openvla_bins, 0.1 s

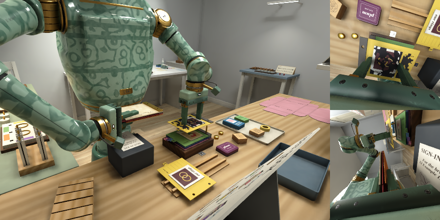R -105 19 642, 61 -24 75, -6 94 35, 12. L 105 36 739, -3 93 36, -77 20 -60, 71. Base. Camera 1212, 3 -93 -36

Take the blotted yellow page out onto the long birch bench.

128 128 128 128 128 128 0 132 125 135 128 128 128 141 128 128 128
